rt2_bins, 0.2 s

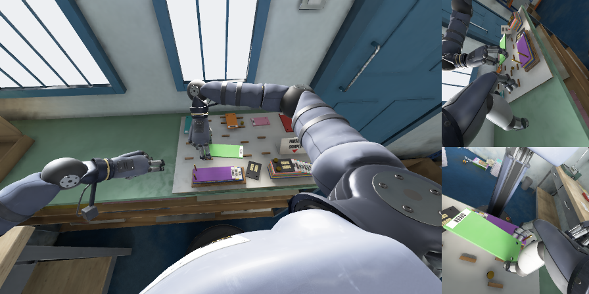R 442 -112 108, -4 -11 -99, -87 49 -2, 52, tips 15 12 124, 24 79 125, 7 79 125, -10 43 56, -22 42 51. L 437 119 109, 38 -11 -92, 10 99 -8, 72, tips 15 -3 124, 24 -90 125, 6 -90 126, -10 -40 66, -21 -39 60. Base. Head -23 55. Camera 117 -28 598, 53 -22 -82, -39 -92 0

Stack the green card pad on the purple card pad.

0 107 156 136 122 134 147 156 128 128 128 128 128 128 128 128 128 128 128 128 128 128 128 128 128 128 128 128 128 65 128 128 128 128 128 128 128 128 128 128 128 128 128 128 128 128 128 128 128 128
